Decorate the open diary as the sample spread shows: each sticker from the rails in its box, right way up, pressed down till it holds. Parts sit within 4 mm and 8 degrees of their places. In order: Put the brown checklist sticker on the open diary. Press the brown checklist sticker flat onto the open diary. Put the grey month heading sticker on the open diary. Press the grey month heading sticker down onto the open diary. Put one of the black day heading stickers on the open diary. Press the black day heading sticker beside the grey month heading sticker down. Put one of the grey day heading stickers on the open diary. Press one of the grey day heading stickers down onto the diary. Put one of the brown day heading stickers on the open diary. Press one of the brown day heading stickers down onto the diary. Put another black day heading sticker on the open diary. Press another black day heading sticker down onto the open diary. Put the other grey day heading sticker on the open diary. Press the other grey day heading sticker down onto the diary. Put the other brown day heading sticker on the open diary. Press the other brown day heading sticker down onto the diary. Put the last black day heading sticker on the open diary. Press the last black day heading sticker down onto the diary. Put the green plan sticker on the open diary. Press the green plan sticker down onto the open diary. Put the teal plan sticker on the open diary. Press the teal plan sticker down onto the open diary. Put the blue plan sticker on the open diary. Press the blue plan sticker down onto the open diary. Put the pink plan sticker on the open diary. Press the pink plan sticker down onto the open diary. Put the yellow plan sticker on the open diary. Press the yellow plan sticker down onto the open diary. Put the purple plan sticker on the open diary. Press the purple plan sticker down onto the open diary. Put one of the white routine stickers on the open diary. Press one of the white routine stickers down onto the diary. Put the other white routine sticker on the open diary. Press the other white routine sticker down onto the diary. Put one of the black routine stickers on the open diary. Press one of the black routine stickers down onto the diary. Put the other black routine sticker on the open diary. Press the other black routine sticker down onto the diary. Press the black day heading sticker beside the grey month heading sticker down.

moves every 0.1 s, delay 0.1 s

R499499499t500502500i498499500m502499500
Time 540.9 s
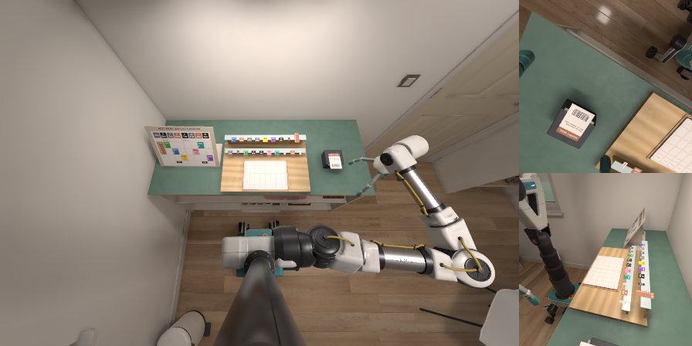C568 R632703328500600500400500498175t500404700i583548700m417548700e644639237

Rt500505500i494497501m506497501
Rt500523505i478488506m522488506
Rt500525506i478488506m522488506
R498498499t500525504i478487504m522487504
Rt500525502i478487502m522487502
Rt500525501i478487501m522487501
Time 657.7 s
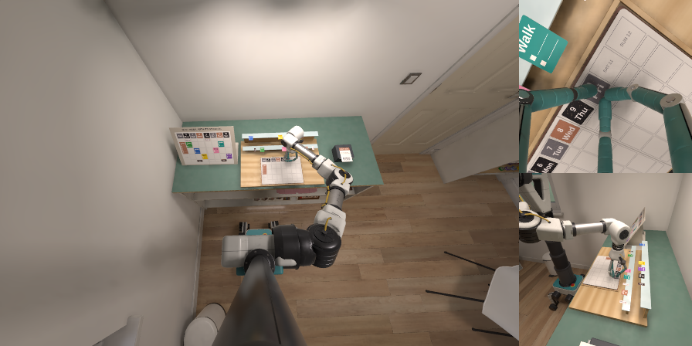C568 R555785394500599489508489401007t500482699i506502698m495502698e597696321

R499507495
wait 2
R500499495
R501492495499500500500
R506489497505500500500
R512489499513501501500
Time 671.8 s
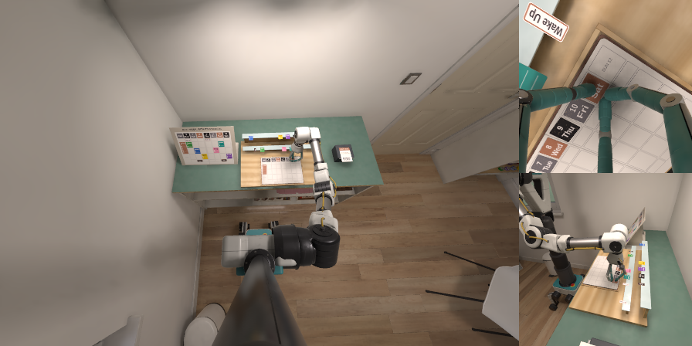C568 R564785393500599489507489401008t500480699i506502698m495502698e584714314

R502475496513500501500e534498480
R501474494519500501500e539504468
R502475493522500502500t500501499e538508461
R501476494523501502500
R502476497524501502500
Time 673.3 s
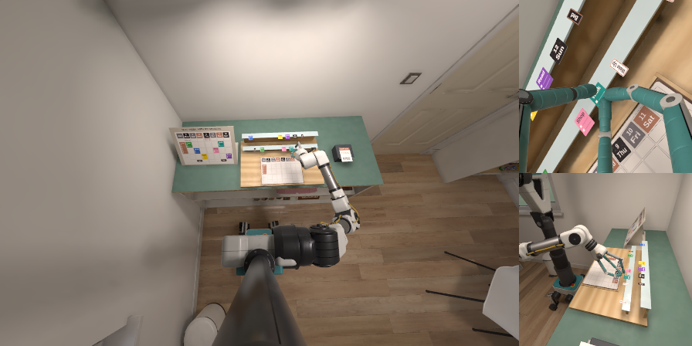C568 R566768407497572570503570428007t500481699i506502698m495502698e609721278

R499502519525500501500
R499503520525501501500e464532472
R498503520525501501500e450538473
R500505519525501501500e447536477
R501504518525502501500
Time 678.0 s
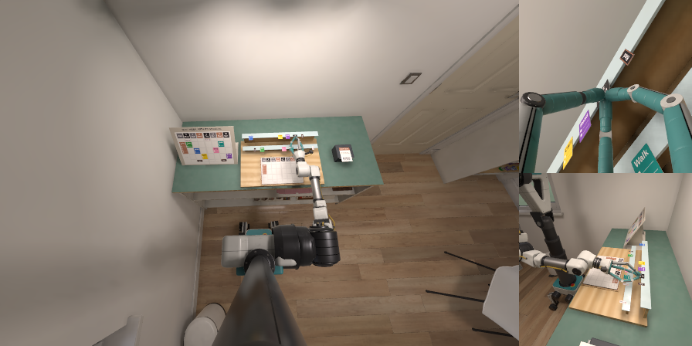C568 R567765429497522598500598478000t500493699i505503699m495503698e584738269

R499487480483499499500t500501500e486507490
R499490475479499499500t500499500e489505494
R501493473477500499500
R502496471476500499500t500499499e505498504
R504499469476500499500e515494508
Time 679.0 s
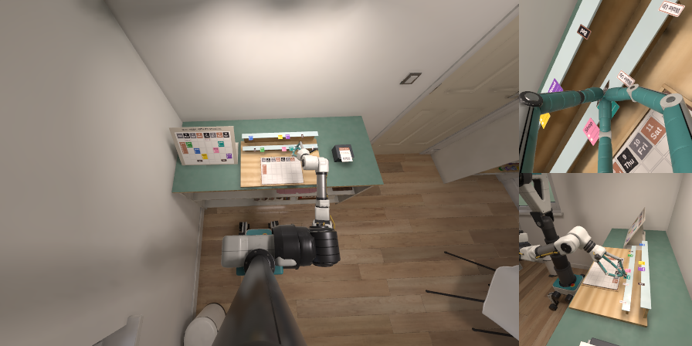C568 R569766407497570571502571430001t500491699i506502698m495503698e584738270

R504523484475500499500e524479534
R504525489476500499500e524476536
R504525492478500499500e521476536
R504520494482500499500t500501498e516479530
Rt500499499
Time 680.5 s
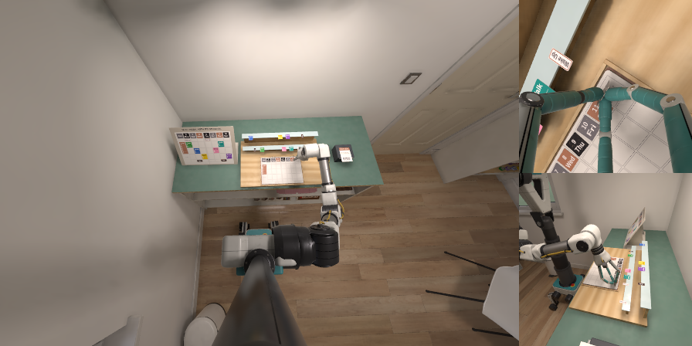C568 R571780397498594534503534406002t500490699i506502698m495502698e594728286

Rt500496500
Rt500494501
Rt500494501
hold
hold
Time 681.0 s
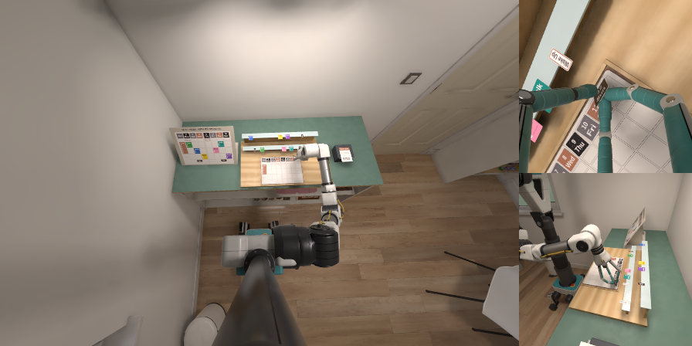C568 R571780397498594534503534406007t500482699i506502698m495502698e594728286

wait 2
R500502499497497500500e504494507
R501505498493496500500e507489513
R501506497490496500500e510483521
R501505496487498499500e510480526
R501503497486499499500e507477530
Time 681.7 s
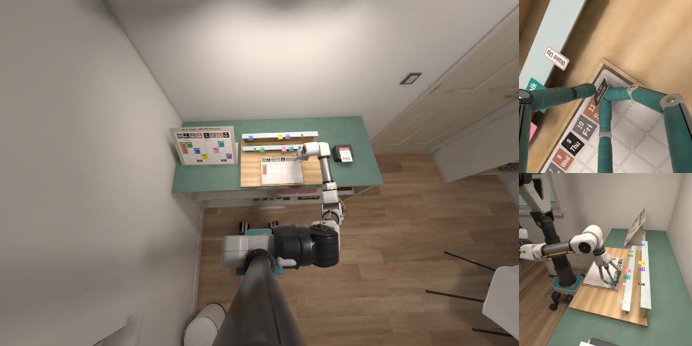C568 R571782397497596529506529404008t500481699i506502698m495502698e596725290

R500502498485499499500
R500502498485500499500e498478533
R499502498484500499500e496478533
R499503498485500499500
R499503499487500499500e493480529
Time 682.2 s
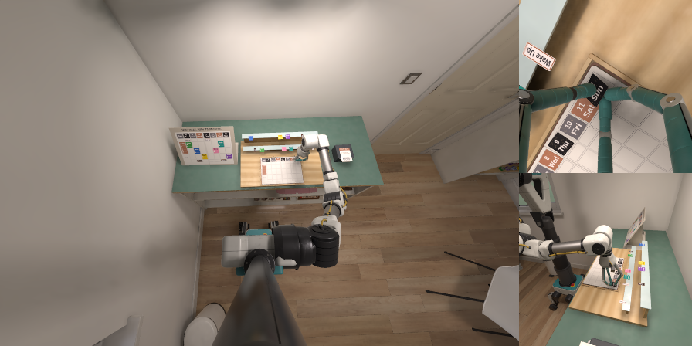C568 R572784394499600508507508401008t500481699i506502698m495502698e596717302

R499504499489500499500
R499505499490500499500t500499500m502499499e491484523
R499506500491500499500e491485521
R499506500493500499500e492486519
R499506498495500499500t500498501e496490512
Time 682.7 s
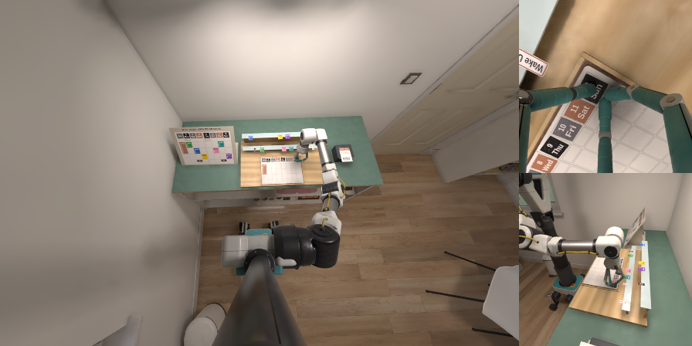C568 R572785394500600492507492401007t500481699i506502698m495502698e593710312

R499506496t500498502e499494506
Rt500498501e501497502
hold
Rt500499501
hold
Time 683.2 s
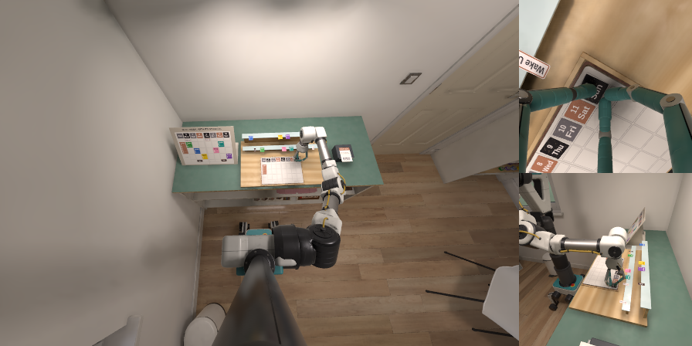C568 R572786394500599489507489401007t500481698i506502698m495502698e593707315

hold
Rt500499501e501497502
Re506490504
Re510484507
Re512480508
Re511478509
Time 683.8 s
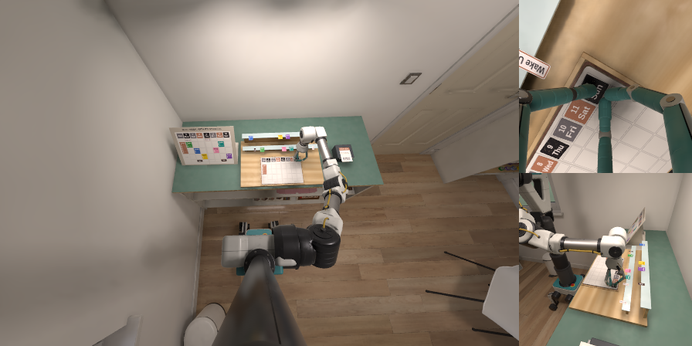C568 R572786394500599489507489401007t500482698i506502698m495502698e596704316

Re510477509
Re508477510
Re506478510
Re505478510
Rt500499501e504478510
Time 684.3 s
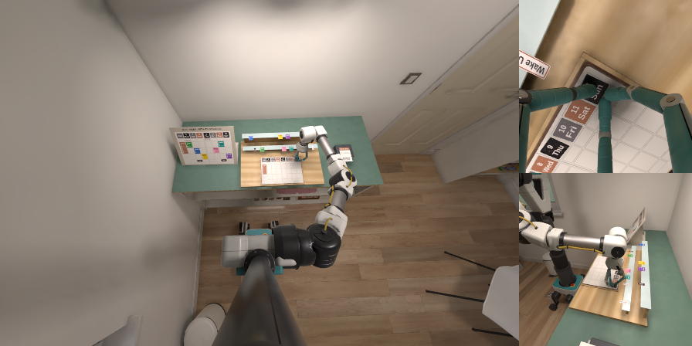C568 R572786394500599489507489401007t500482698i506502698m495502698e600694320

Re502478510
R499506495e501479510
Rt500499500e499479510
Re498480510
Re496480511
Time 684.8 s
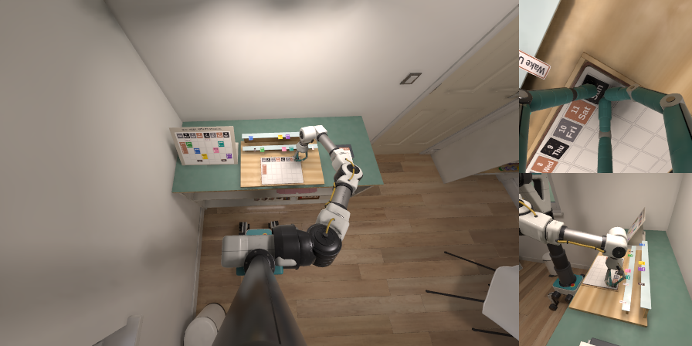C568 R572786394500599489507489401007t500482698i506502698m495502698e602684324

Rt500500501e495480511
Re494481511
Re493481511
Re492482511
Re490482512
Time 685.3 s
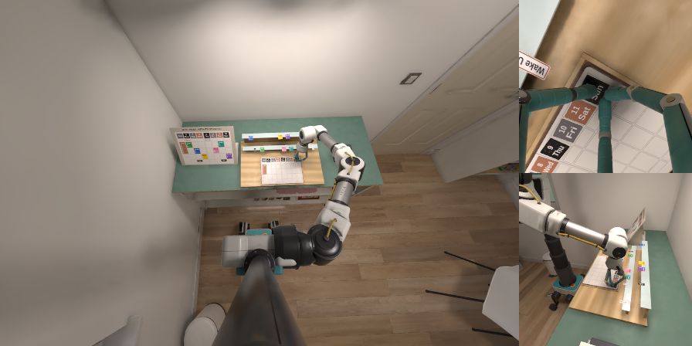C568 R572786394500599489507489401007t500482697i506502698m495502698e602674328

R499502495e492483509
R498494495e495485507
R494488495501499500500
R483487496509500501500
R473488497517500501500
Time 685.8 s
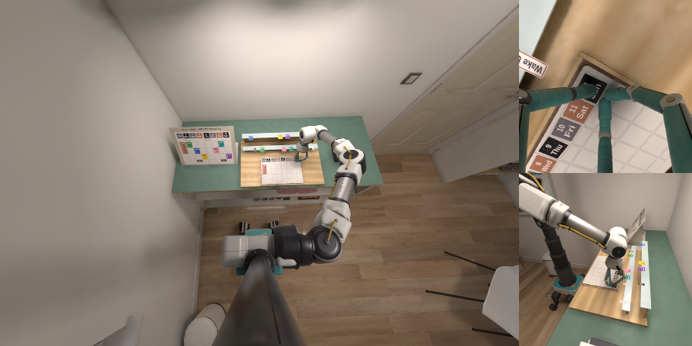C568 R572785393501599488507488401007t500481698i506502698m495502698e600665330

R465493496522501501500
R461495497524501501500e513486493
R460496498524500502500e506488497
R460498498524500502500e500489501
R461498498524500502500e494489505
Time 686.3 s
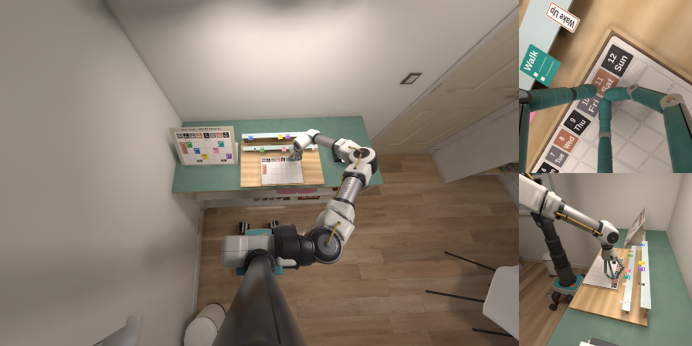C568 R559782395500599516506516402007t500482698i506502698m495502698e606657327

R460500497524500502500
R460499497524500502500
R460500498524501502500
R461499500525501502500
R464499501524501502500e491531502
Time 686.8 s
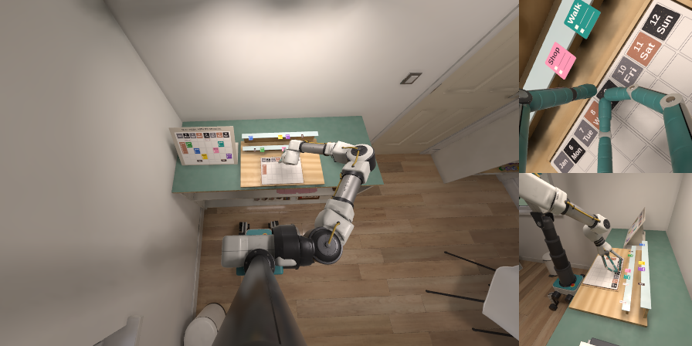C568 R544782396498588548506548412007t500482698i506502698m495502698e603656330

R471498501520501501500
R477498501515501501500
R471503494510500502500e472504515
R469508489508500502500e432474536
R481502496509500500500e398443547
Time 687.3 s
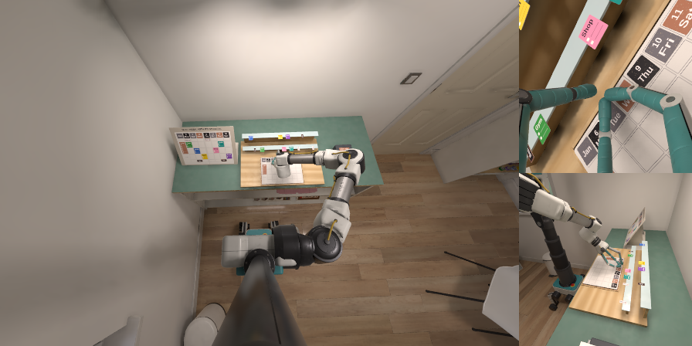C568 R532781398497573568503568427007t500482698i506502698m495502698e598666332

R498494506508501498500e408444536
R508490510e443460519
Re477482506
R505497501
hold
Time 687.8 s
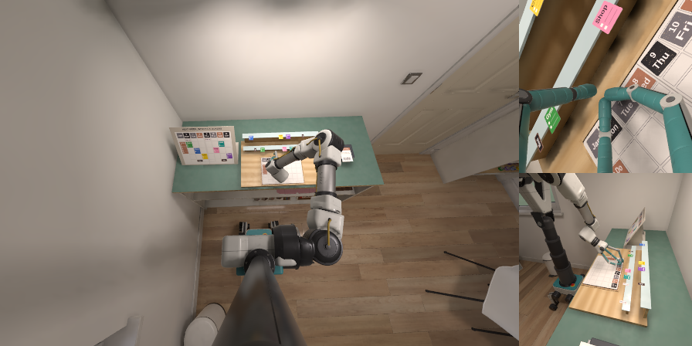C568 R529780398496567575503575434007t500482698i506502698m495502698e570650344

hold
hold
hold
R501490497e513497498
R505481495e526494495
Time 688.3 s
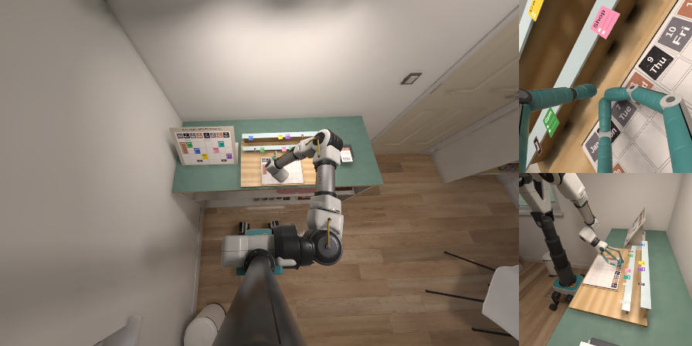C568 R530781399497567574503574433007t500482698i506502698m495502698e569650344

R510469492e542488489
R511462490e549487485
R511464490e549489483
R508470492e541493484
R505481495e529498488
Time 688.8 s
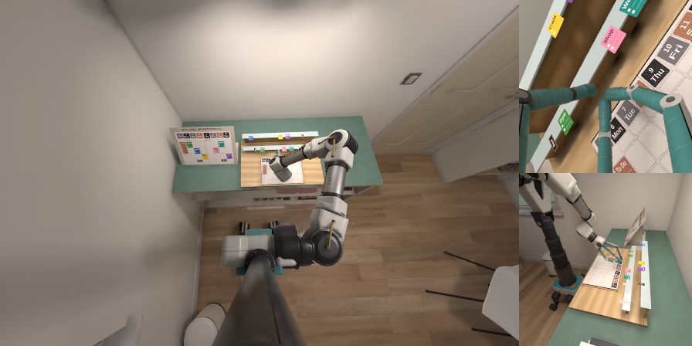C568 R533770396497567574503574433007t500482698i506502698m495502698e583645340

Re516500493
hold
hold
hold
hold
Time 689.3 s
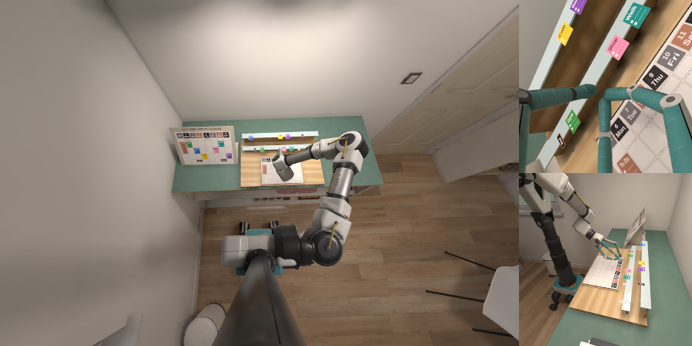C568 R534765395497567574503574433007t500482698i506502698m495502698e590644337

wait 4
R499500499
R499501498499500500500
R499503496497500499500e507504497
R499504493494500498500e514509494
R499506490491500498500e520514492
R499507488489499498500e526516488
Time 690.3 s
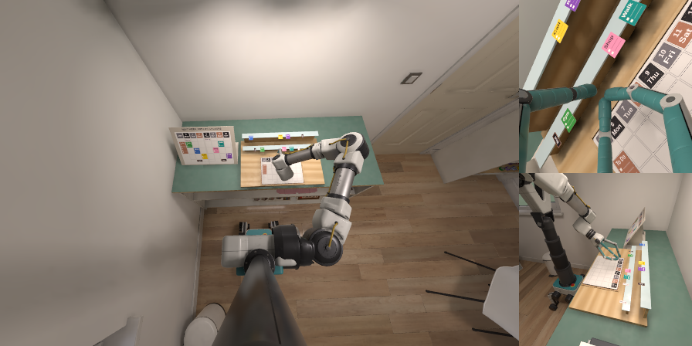C568 R534766394498570572504572430007t500482698i506502698m495502698e591645337

R497507487487498499500e530518485
R495504487485496500500e533520481
R493499489484495503500e534521478
R493493492484493505500e537521474
R493486497486492508500e538521471
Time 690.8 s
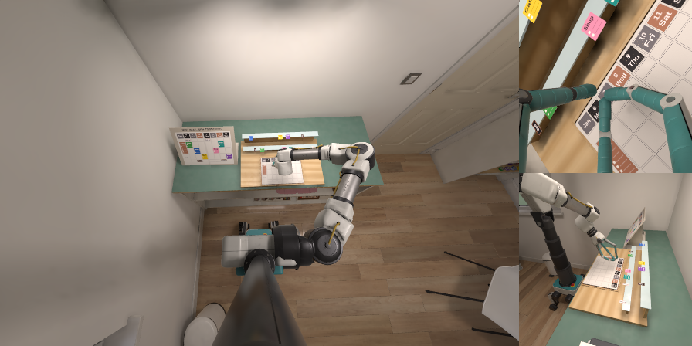C568 R533770388496582556507557418007t500482698i506502698m495502698e602653331

R495477503489491511500e540519467
R498469509493490513500e539516465
R503462515497490514500e536516464
R508457520500491514500e534512464
R512455522503492513500e531510465
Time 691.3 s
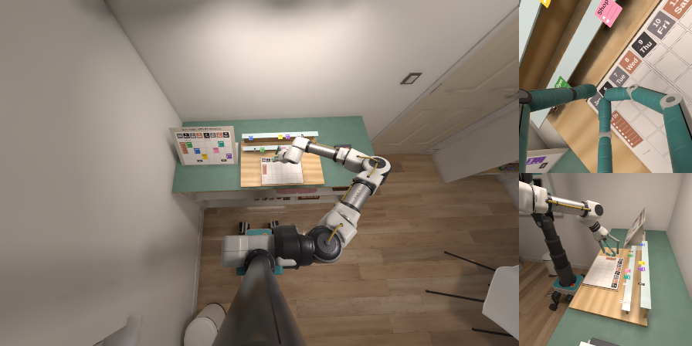C568 R531760390477587544510547412007t500482698i506502698m495502698e616660319

R516455524506493512500e527508467
R518457522507495510500e523507470
R518462520507496508500e518506475
R515470515506498506500
R510479510505498504500
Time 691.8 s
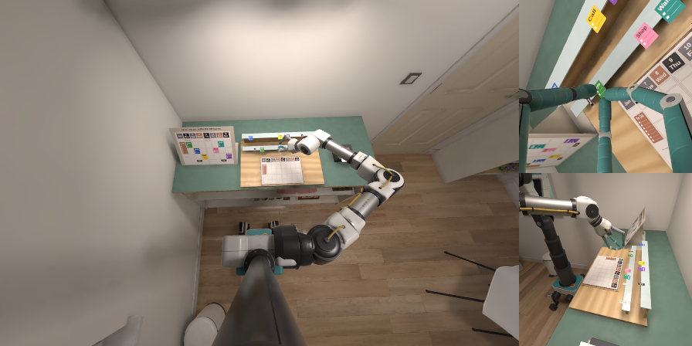C568 R536743399461579547510554416007t500482698i506502698m495502698e626663307

R505488505
hold
hold
hold
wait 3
R498499498
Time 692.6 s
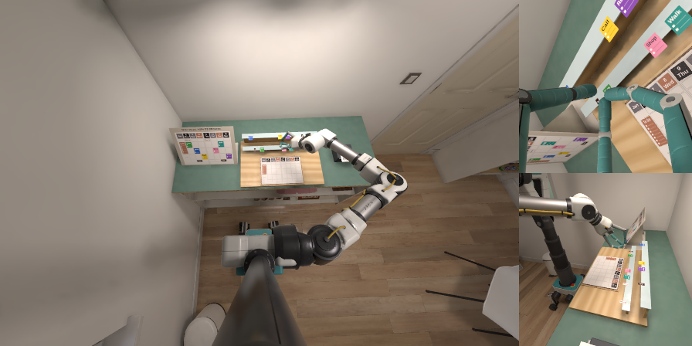C568 R538739402458576549509557419007t500482698i506502698m495502698e628664304

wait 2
R498499498
R493499498501499501500
R484500497502496502500
R470500497505493505500
R456500496507490508500
R444499495511487511500
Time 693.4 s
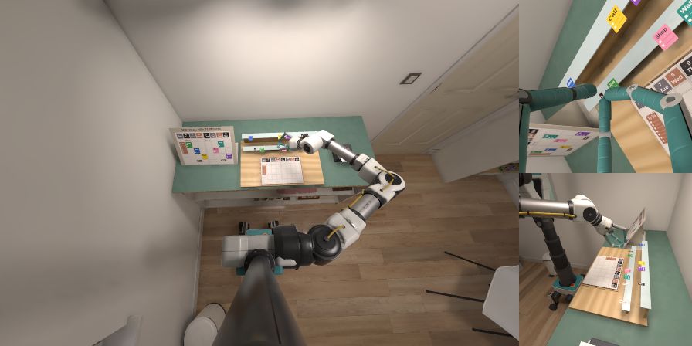C568 R532739401453574549511560421007t500482698i506502698m495502698e627665304

R434497493514486514500
R428494492517486516500e485534507
R425491492520489518500e482539506
R427489493523493519500e480544504
R434487495524498519500e477551500
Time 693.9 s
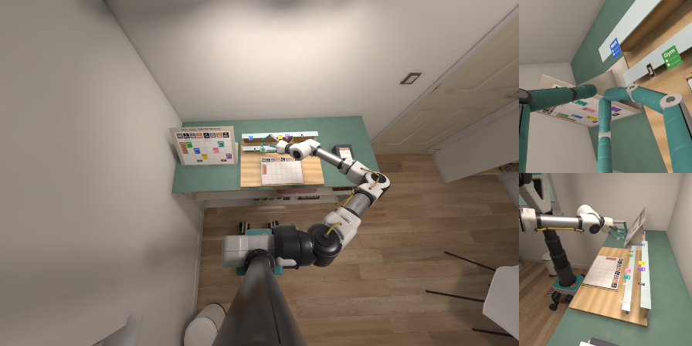C568 R504736400431551552511577437007t500482698i506502698m495502698e622675308

R444488498525504518500e475556495
R457491500524510516500e473559490
R472500503522518512500e471559487
R487510505519525507500e469562481
R501520503515530501500e469559477
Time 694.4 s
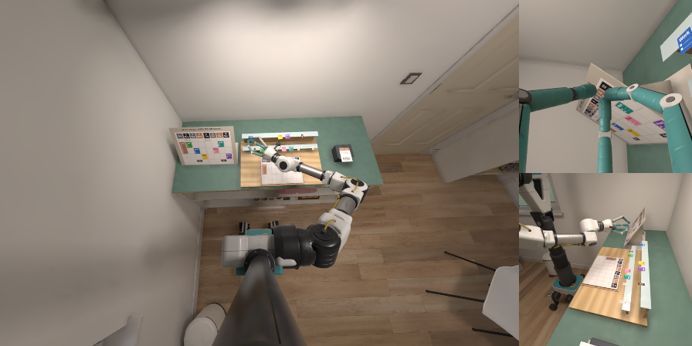C568 R485731402429516569488593466007t500482698i506502698m495502698e612695308

R514531500509532496500e469555473
R522542495504533491500e470551471
R528550489499531488500e471546470
R530554482495529485500e473540470
R530553477492526484500e476534471
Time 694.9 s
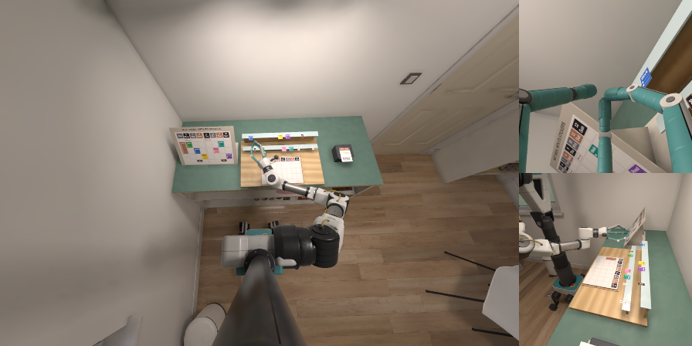C568 R495745403465513593485597481007t500482698i506502698m495502698e600717298

R527549475491522484500e478528474
R522543475490517486500e482523477
R517534478491513488500
R512523483493509492500
R506513489496505495500
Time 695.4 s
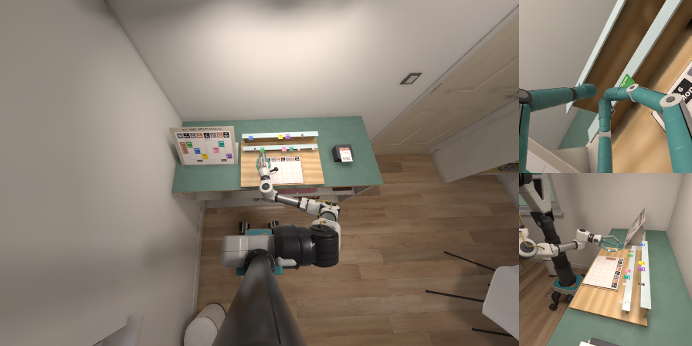C568 R507765394494529596499596471007t500482698i506502698m495502698e592729288

hold
hold
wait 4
R499498500
hold
R500498500
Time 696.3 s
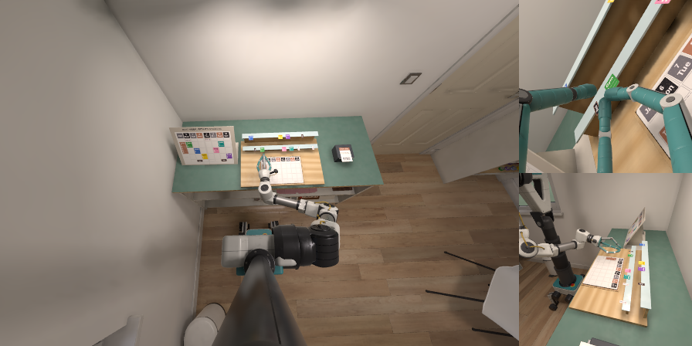C568 R509767392498531595501595469007t500482698i506502698m495502698e590730287

hold
hold
hold
R499501499
R497509500502500500500
R496519503504500500500
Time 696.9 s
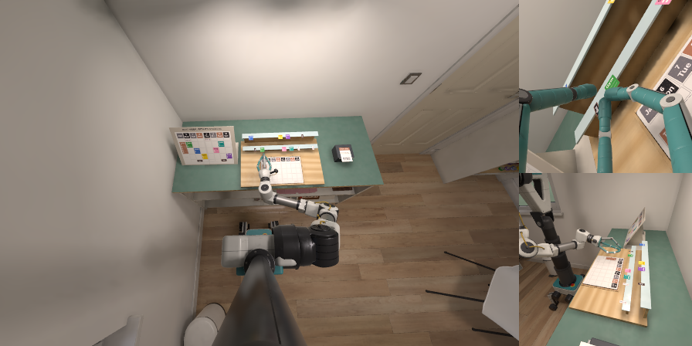C568 R509768393498531595500595469007t500482698i506502698m495502698e590730287

R495529511506500500500
R495534520507499500500
R496529524507499500500
R497520524506499500500
R498510516
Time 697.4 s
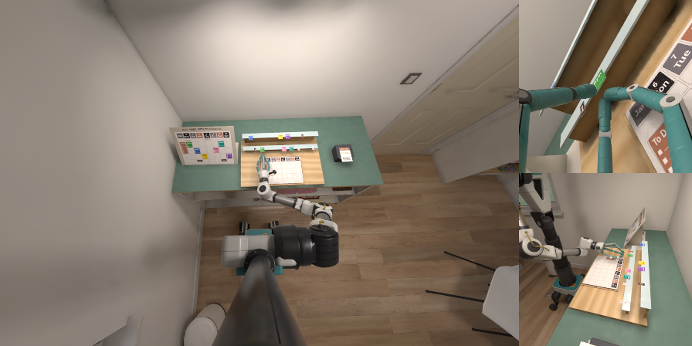C568 R507778399498523597501597477007t500482698i506502698m495502698e584732288

hold
hold
hold
hold
R499499504
R499499509
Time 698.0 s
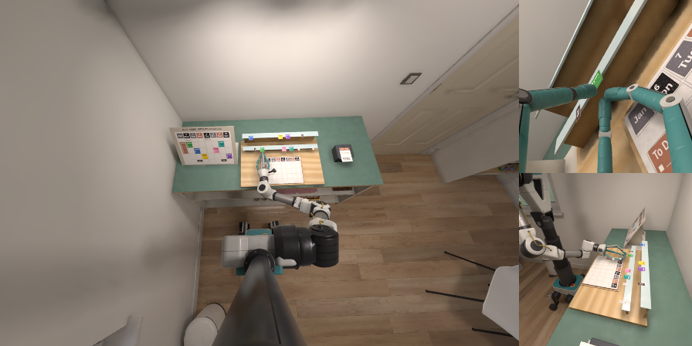C568 R507780402497521598500598479007t500482698i506502698m495502698e581732290

R498498512
R498498512
R498497509
R499496506
hold
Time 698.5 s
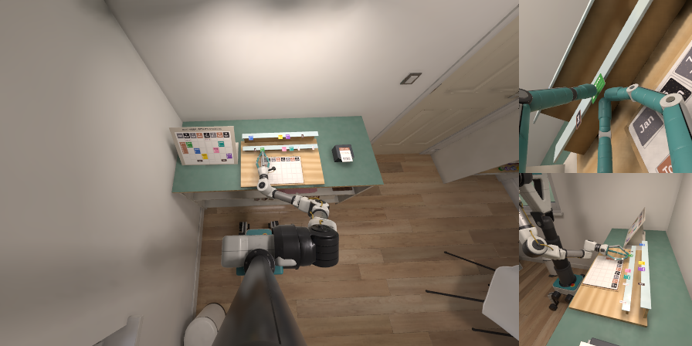C568 R507780407497521598500598479007t500482698i506502698m495502698e580732292

hold
hold
hold
Rt500502501
hold
Rt500502501
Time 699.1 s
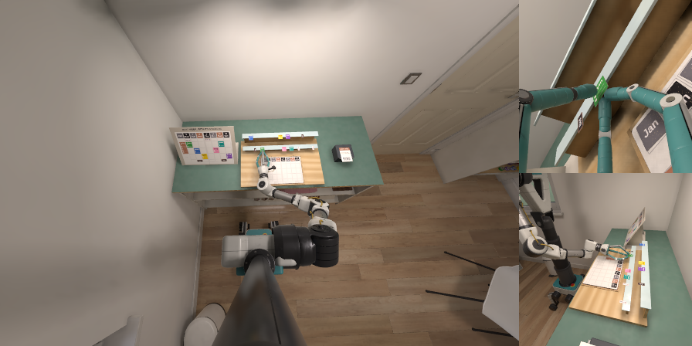C568 R507779407497521598500598479006t500483699i506502698m495502698e580732293

Rt500502501
Rt500503501
Rt500503501
Rt500504500
Rt500505499
hold
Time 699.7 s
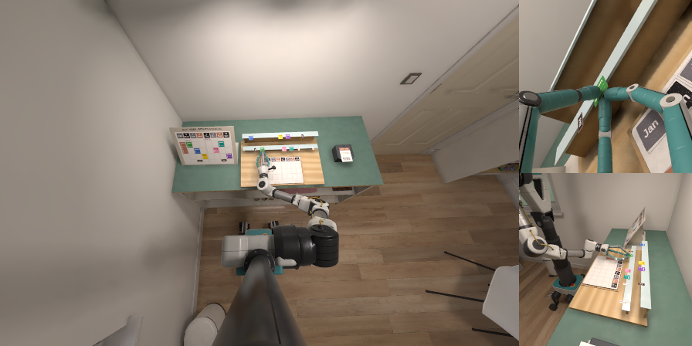C568 R507779407497521598500598479003t500487700i506502698m495502698e580732293

Rt500505499
Rt500506499
hold
Rt500506499
Rt500506498
hold
Rt500505498
hold
Rt500504498
hold
R499499499t500504498
R499497498
R499494498
R499492498t500505499
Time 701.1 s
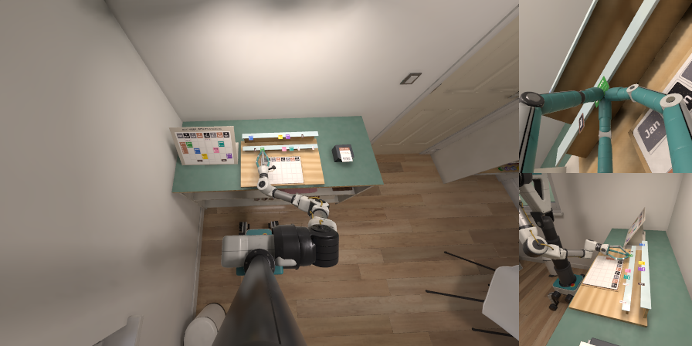C568 R507779408497521598500598479001t500491699i505502698m495503698e580732293

R499489496498500500500t500504500
R499487490494500500500t500502501
R500486483489500499500t500500501
R501487477484500499500t500499500
R502490474480500499500t500499499
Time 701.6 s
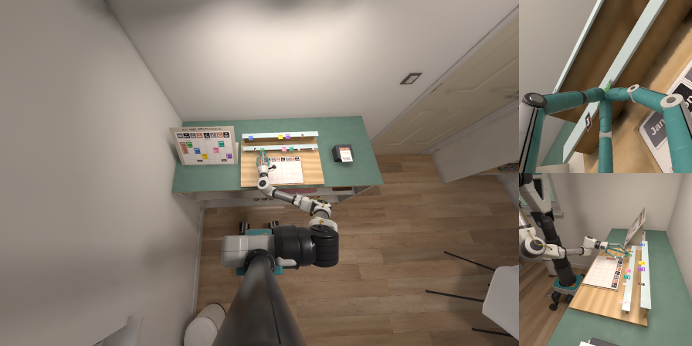C568 R507776405497526596500597474001t500492700i505503699m495503698e583731291

R503493475478500499500t500498499e517492500
R506496478477500499500t500499499
R509498482476500499500t500500499
R511499484476500499500t500501500
R511499485475500499500
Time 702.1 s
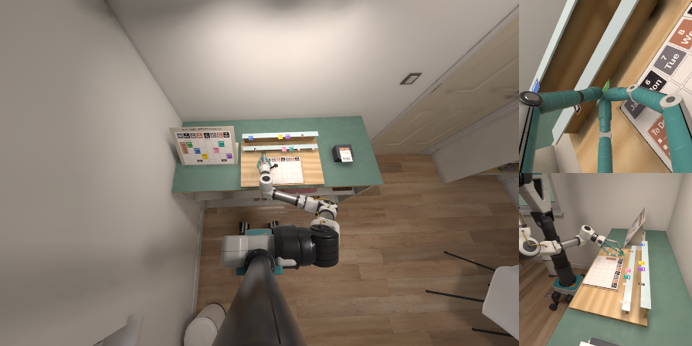C568 R509775395497553585501585447002t500490699i505502698m495502698e590728291

R512500486475500499500t500501500
R511500486475500499500t500502500
R511500487476500499500t500503500
R512500487476500498500
R512501487476500498500
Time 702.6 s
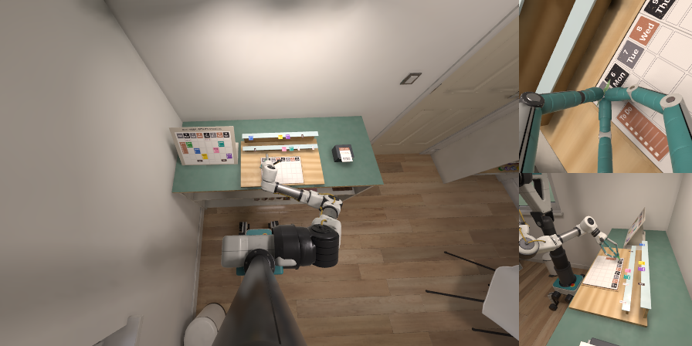C568 R514777388498579562502562421001t500491700i505502698m495503698e593723297

R511500488476500499500t500502500
R509501489480500499500
R505499493487500500500t500502499
hold
Rt500500498
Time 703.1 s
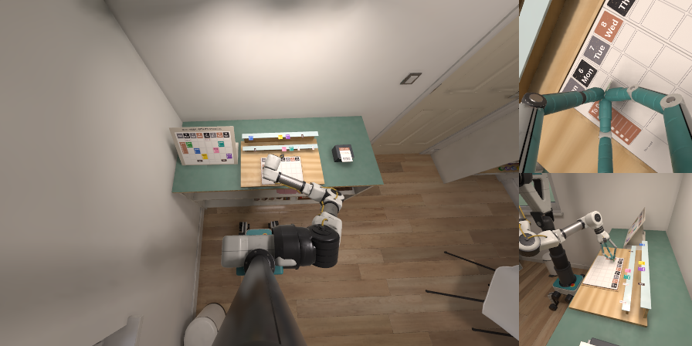C568 R519779382499593536503536407001t500492700i505503698m495503698e594718303

hold
Rt500499499
Rt500500501
Rt500502501
Rt500497499
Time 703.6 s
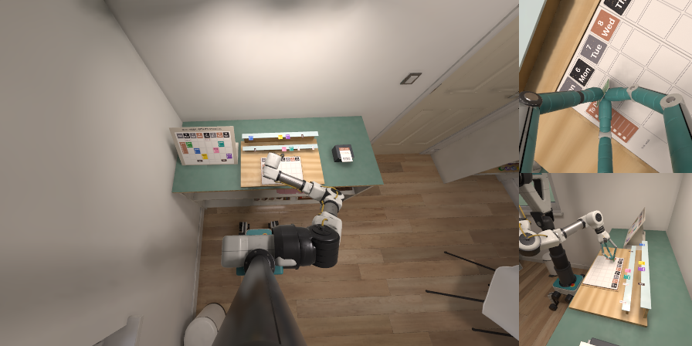C568 R519779382499594534503534406002t500490699i505502698m495503698e594718304

Rt500497499
hold
Rt500497499
Rt500496500
Rt500495500
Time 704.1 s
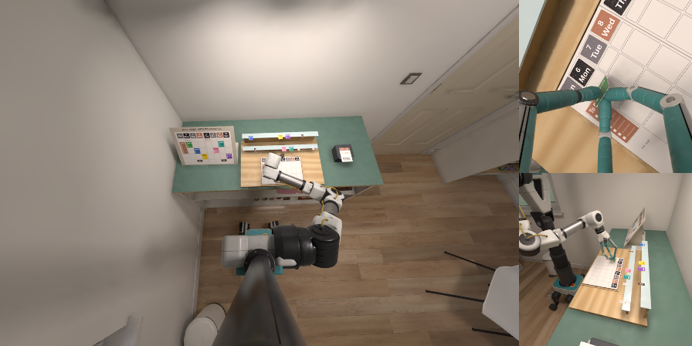C568 R519779382499594534503535406004t500487698i505502698m495502698e594718304

Rt500493501
Rt500493501
Rt500493501
Rt500495501
hold
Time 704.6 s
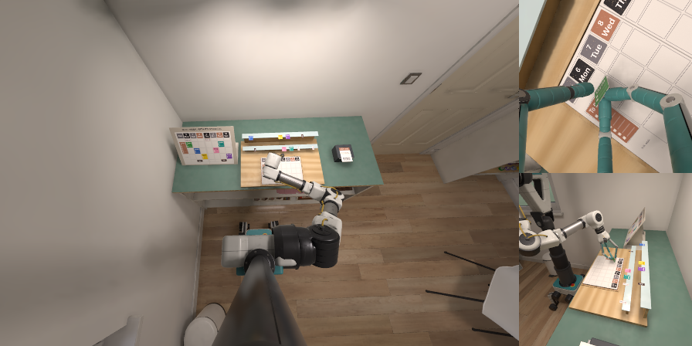C568 R519779382499594534503535406010t500477699i505502698m495502698e594718304

hold
R500502498497498499500t500499500
R501506496494497499500
R500508494490497499500
R500509492487498499500
